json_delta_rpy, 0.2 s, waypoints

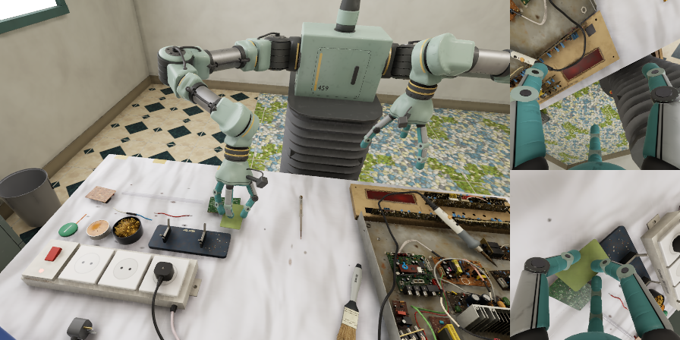R 569 -276 52, 40 -3 -92, 38 -90 19, 28, tips 0 -33 146, 1 1 143, -26 18 146. L 378 141 184, 0 0 -100, 0 -100 0, 142, tips 0 82 147, 71 -41 147, -71 -41 147. Camera 1035 -167 601, -76 -8 -64, -13 99 3

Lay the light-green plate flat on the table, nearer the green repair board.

{"right": {"position": {"x": -58.4, "y": -31.5, "z": -0.4}, "rotation": {"roll": 0.2, "pitch": -0.2, "yaw": 0.0}, "grip": 0.09, "thumb": {"thumb_x": 0.0, "thumb_y": 7.5, "thumb_z": -2.0}, "index": {"index_x": -3.0, "index_y": -2.0, "index_z": -2.0}, "middle": {"middle_x": 7.6, "middle_y": -7.4, "middle_z": -3.0}}, "left": {"position": {"x": -0.2, "y": 0.6, "z": -0.2}, "rotation": {"roll": 0.0, "pitch": -0.1, "yaw": 0.0}}}
